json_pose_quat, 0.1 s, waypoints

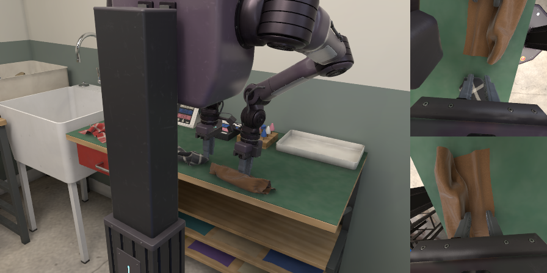R 370 -4 836, -13 1 -99, 99 -9 -13, 30. L 363 147 877, 0 0 -100, -100 -5 0, 21. Base. Camera -565 -488 1404, 76 53 -38, 58 -81 2
{"right": {"position": [0.370, -0.004, 0.836], "rotation": [0.049, -0.737, -0.672, 0.044], "gripper": 0.030}, "left": {"position": [0.363, 0.147, 0.877], "rotation": [0.001, -0.724, 0.689, -0.001], "gripper": 0.021}, "base": [0.000, 0.000, 0.000]}

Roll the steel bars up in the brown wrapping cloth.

{"right": {"position": [0.369, -0.005, 0.835], "rotation": [0.051, -0.736, -0.673, 0.046], "gripper": 0.031}, "left": {"position": [0.365, 0.145, 0.876], "rotation": [-0.001, -0.724, 0.690, 0.001]}, "base": [-0.001, -0.001, 0.000]}
